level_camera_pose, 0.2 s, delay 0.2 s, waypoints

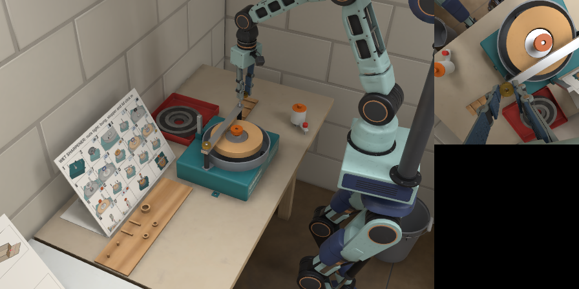R 101 1015 1494, 0 100 1, -70 0 -71, 28. Base. Camera 2032, 0 64 76, 100 -1 0
R525754623500600501430500429028 B500500500

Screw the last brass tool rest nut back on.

R523756625499600501429500429000 B499500500
